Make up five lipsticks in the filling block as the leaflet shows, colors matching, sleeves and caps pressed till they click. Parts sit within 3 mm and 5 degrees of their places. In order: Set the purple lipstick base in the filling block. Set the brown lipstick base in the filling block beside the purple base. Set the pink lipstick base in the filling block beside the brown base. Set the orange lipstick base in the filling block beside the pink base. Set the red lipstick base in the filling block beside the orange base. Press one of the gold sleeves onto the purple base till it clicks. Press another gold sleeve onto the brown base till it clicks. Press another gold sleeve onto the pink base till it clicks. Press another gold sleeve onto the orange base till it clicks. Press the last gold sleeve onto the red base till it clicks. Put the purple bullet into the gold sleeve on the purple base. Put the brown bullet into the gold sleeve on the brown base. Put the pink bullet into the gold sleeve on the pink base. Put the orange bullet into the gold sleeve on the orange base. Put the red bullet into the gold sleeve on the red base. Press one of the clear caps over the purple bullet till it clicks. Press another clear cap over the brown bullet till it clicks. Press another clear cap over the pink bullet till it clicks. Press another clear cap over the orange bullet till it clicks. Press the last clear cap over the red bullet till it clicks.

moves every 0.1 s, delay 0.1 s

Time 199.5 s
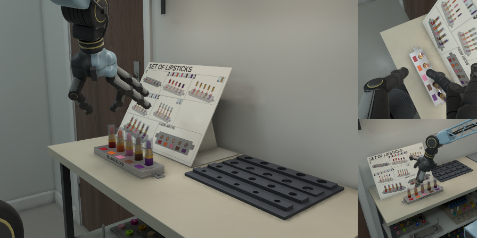C511 R445537485498590544598493517044t500466676i530625657m500533678r470624657e421437349

done
